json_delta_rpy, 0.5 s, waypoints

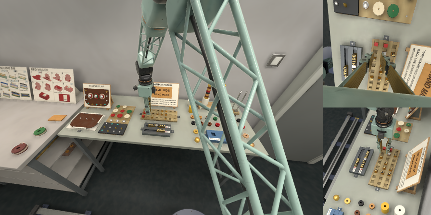R 698 391 75, -2 -1 -100, 100 0 -2, 27. Camera 64 219 660, 76 8 -65, 11 -99 0

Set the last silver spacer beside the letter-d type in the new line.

{"arm": {"position": {"x": 30.8, "y": 17.6, "z": -9.9}, "rotation": {"roll": 0.6, "pitch": -1.4, "yaw": 0.0}}}
